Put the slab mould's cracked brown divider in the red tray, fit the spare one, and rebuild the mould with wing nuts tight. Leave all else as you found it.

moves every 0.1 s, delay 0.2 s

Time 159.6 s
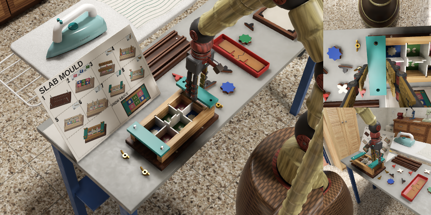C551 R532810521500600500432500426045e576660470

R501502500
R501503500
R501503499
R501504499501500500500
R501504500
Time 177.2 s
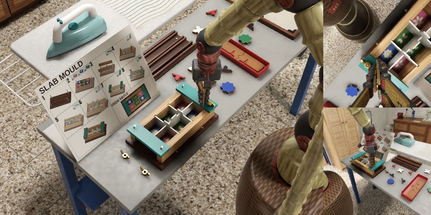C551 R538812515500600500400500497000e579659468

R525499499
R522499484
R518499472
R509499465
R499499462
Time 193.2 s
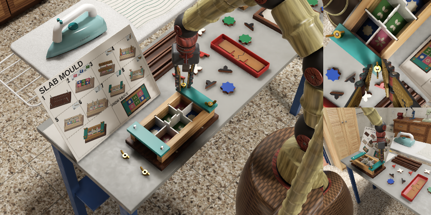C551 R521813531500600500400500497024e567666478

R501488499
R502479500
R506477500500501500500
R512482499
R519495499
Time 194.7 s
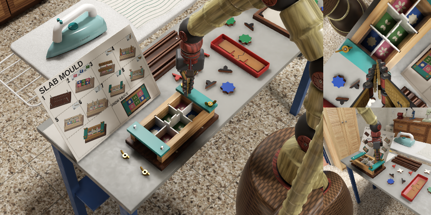C551 R521811522500600500400500498000e568663473

R489498527
R500498530
R509498528
R517498525
R523498518501499500500
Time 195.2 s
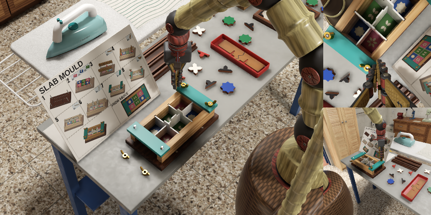C551 R515812534500600500400500498000e565668481

R526499505
R524499493
R521499479
R514499469
R503499463
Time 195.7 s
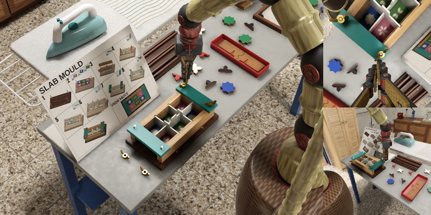C551 R524811539499600500400499498000e570666481

R494499464
R484499474
R479499485
R476499499
R477498511
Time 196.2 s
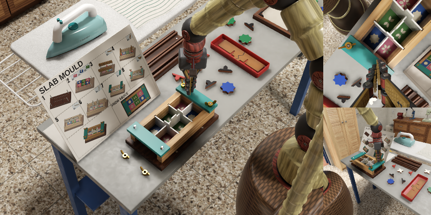C551 R524812523500600501400500498000e570663472

R482498521499499501500
R489498527
R499498530
R509499529
R517498525
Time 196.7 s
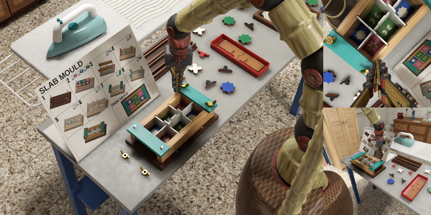C551 R514812529500600500400500497000e565667477

R523498518
R525499506
R525499493
R521499479
R514499469
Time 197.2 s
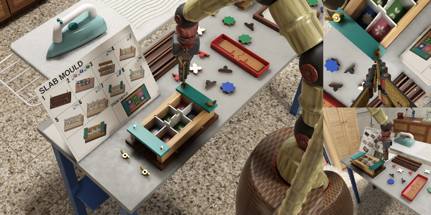C551 R522812540499600499400499497000e568668482

R503499464500499499500
R494499464
R485499473
R479499485
R476499499
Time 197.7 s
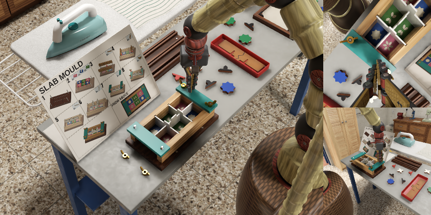C551 R526812524500600500400500496000e571663473

R476499511
R482498521
R489498527
R499498530
R508499529
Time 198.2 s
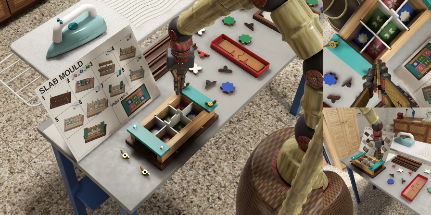C551 R515812526501600500400501496000e565666476

R516498525
R523498518
R526498506501499500500
R525499494
R521499479
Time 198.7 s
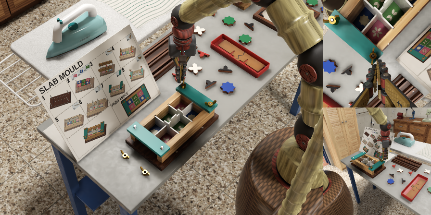C551 R519812540500600499400500496000e567668483

R514499469
R504499464
R494499464
R485499473
R479499484
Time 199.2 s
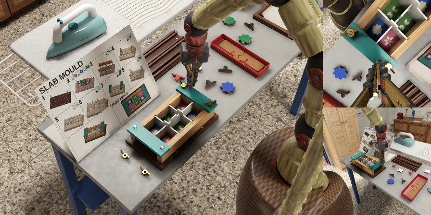C551 R528812530500600500400500496000e572664476

R477499499
R476498511
R481498521
R488499527500499501500
R499498530
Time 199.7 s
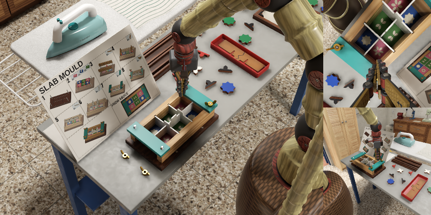C551 R516812525501600500400501495000e565666476

R509498529
R516498524
R521497517
R516489508
R507480501500501500532
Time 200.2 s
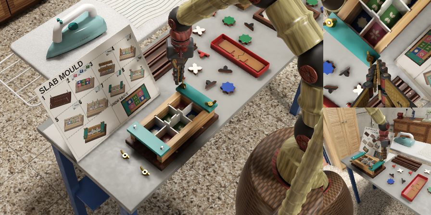C551 R517812538500600500400500495000e565668482

R501483489500510500500
R500491479500519500500
R501497476500520499500
R501497481500517500500
R501498490500510500500
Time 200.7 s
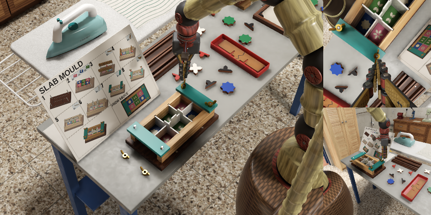C551 R521807536500600500400500508000e570664478

hold
R501499500
hold
hold
hold
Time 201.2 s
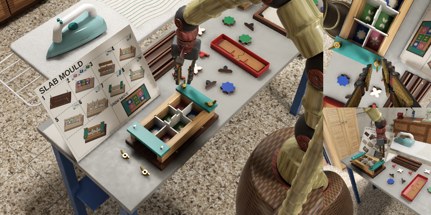C551 R521806531500600500403500524030e570663475

hold
R501506499500504500500
R501514498500508500500
R501518498
R501514500
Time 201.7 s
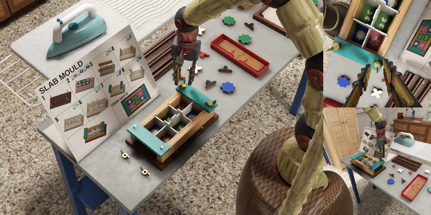C551 R521808531500600500404500528032e570663476

R501507500
hold
hold
R501499499500500500468
R501499500
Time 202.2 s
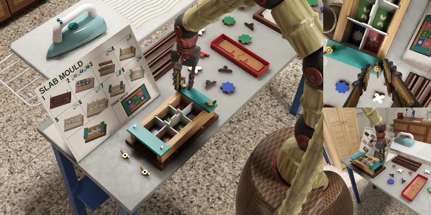C551 R521814531500600500405500531032e567666478

hold
hold
hold
hold
hold
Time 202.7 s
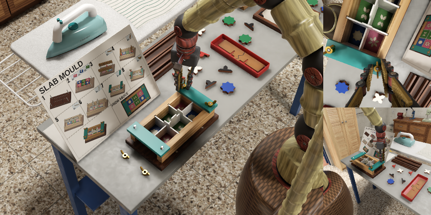C551 R521814531500600500405500531017e567667478

hold
hold
hold
R501498499500512500500
R501498499500533500500
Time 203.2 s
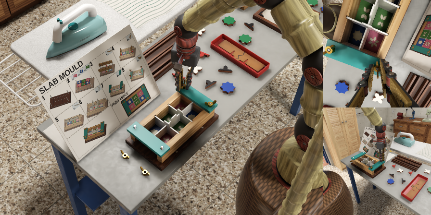C551 R521814531500600500405500531015e567666478

R501498499500548501500
R502498499500553501500
R502498500499554500500
R502498500499555500500
R502498499500548500500
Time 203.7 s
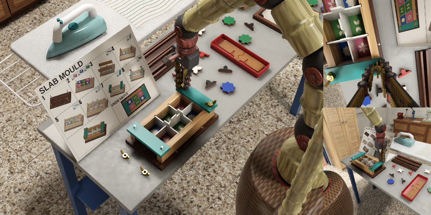C551 R521814531500600500455500589015e567666478

R502498499500534500500
R502498499500520500500
R502498499500510500500
hold
hold
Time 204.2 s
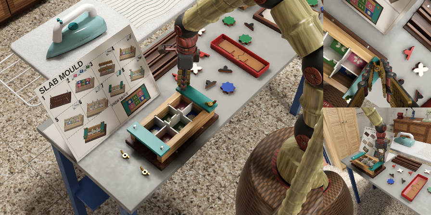C551 R520814531500600499506501600015e567666478

R501498499500500500500
hold
hold
hold
R501498499500500500515
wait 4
R501499500
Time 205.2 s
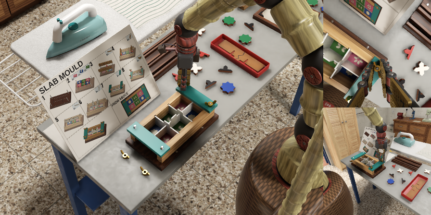C551 R521814531500600499506501600019e567667479

hold
hold
R501498500
R501490500501500500500
R501479499501498500504
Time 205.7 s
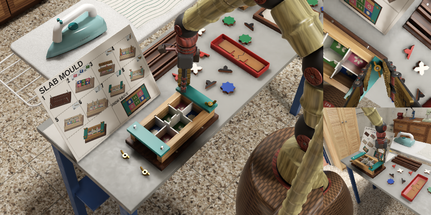C551 R521814531500600499507501600030e567667479

R499475496501490500500
R495480491500480500500
R484489479500470500500
R473495467500462500500
R465498458500456500500
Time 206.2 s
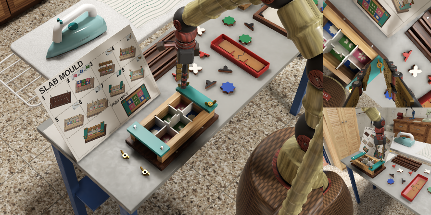C551 R519805528500600500487500599034e570663474

R463499455500453500500
R463499453499451501500
R464498453499450501500
R464498454499450501500
R463498454499450500500
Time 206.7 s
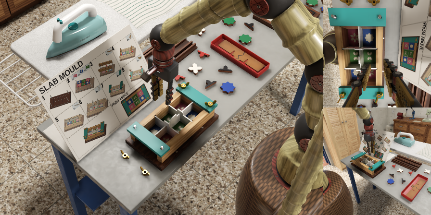C551 R500805506500600501418500557034e563662465

R462499454499450500500
R462499454499450501500
R464499456499452501500
R467500459499454501500
R474509467499463501500
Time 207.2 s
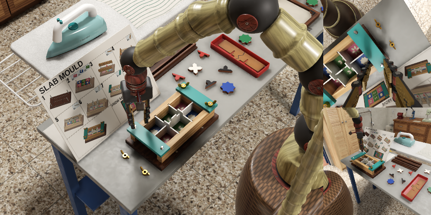C551 R478805480501600501407501462034e551665453

R482519477499476501500
R492531489499488501500
R498539497
R502539500
R501531500
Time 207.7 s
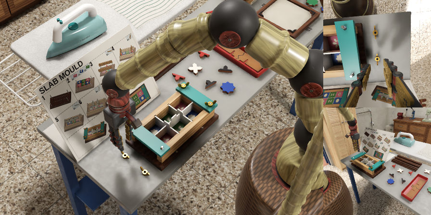C551 R469817469501600500430501429034e540673451

R501518500
hold
hold
hold
hold
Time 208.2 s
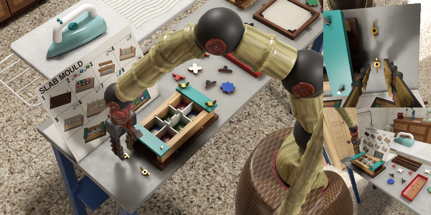C551 R469827469500600500429500429034e536678452

hold
R501507500500500500497
R502515501
R502519500500499500500
R501515500
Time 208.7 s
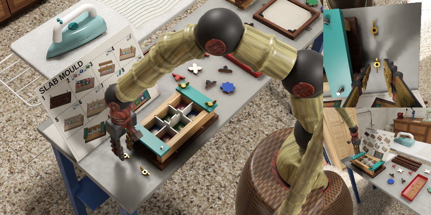C551 R469830469500600500429500429034e534680452

R502508500500500501466
hold
hold
R501499500
hold
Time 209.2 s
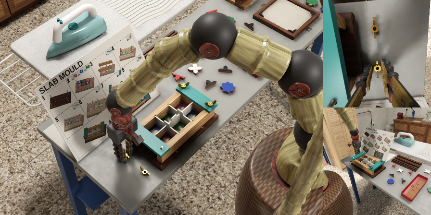C551 R470835469500600500430500429016e532682453

hold
hold
R501497500
R501486500
R501474500500498500500
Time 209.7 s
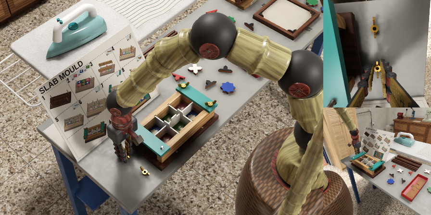C551 R469835469500600500430500429015e532682453

R502465500500491500500
R503464499500482500500
R501466500501469500500
R500469500501458500500
R501472501500453499500
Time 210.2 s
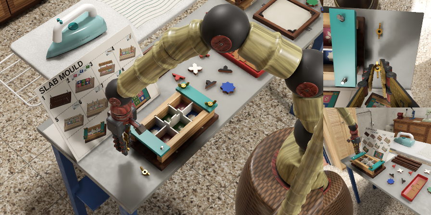C551 R470819469499600500450500413015e540673451

R503473502500452499500
R504476505500451500500
R507480509500451500500
R510486514500451500500
R512492519500451500500
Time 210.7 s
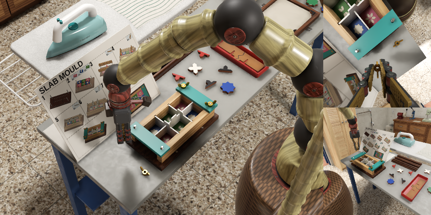C551 R470808471500600500526500404015e545668450

R513496521500451501500
R513500521501454501500
R510506514501468500500
R507511508501484500500
R503508503
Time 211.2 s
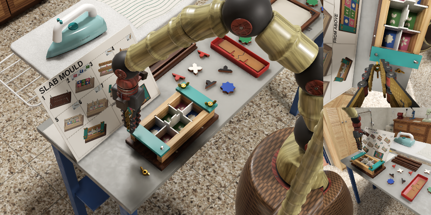C551 R476806481500600500590500456015e549666454

hold
R501497500500500500500
hold
hold
R504499506
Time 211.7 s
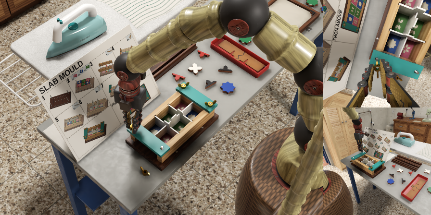C551 R477809482500600500593500463015e548667455

R506500511
R505501511
R503501507
R502502502
R502504500
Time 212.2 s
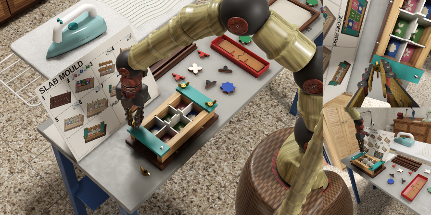C551 R478810486500600500593500463015e549668457

R502505499
R502505500500503500500
R502503500500521500500
R502501500500541500500
R502499500500551500500
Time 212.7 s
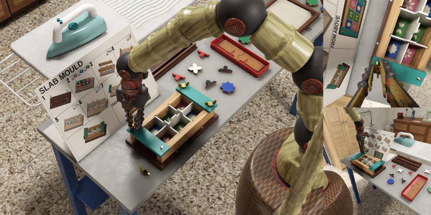C551 R478813486500600500588500453015e547669458

R502499500500552500500
R502499500500552500500
R502499500500553500500
R501499499500553500500
R501499499500553500500
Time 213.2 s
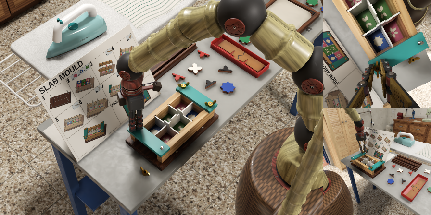C551 R478813486500600500514500401015e547669458

R501499499499553500500
R501499499499553500500
R501499499500553500500
R501499499500549500500
R501499499499531501500
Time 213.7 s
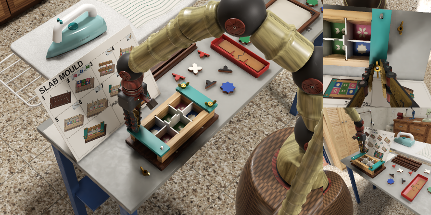C551 R478813486500600501427501432015e547669457

R501499499499512501500
hold
R500499499500500500500
hold
hold
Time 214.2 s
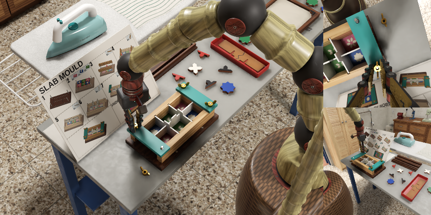C551 R478813486500600500411500455015e547669458

R501498500500500500500
hold
hold
hold
R502498500500500500500
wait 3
R502498500500500500510
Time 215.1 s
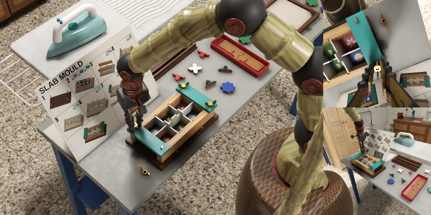C551 R478813486500600500410500456015e547669457

R502498500500500500509
hold
hold
R501498500500500500479
R500492500
R500482499500499501500
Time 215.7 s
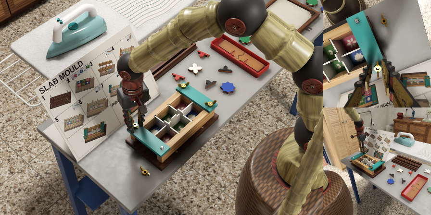C551 R479813486500600500410501456024e547669458

R504478501
R509477504
R514486506
R518497509
R514509508
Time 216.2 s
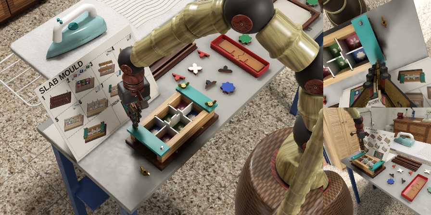C551 R481805487499600500411499455000e553664456

R507517504
R504515492500499499500
R507506477
R503498470
R495497473
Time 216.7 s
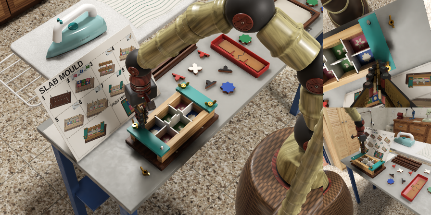C551 R485812485500600500411500454000e552666456

R484498485
R476500497
R473499507
R476499516
R484498524
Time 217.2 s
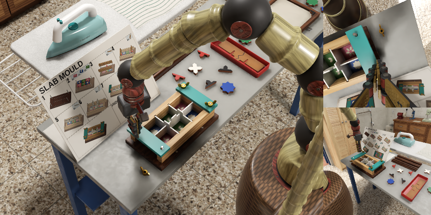C551 R476811478501600500411501454000e547668454

R492498528
R501497529
R510498528
R518499520500499501500
R523499509
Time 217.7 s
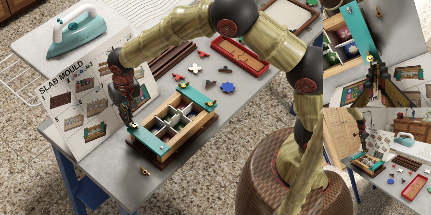C551 R472811491500600500411500454000e544671460

R527498495
R528498482
R523498472
R515499466
R503499468
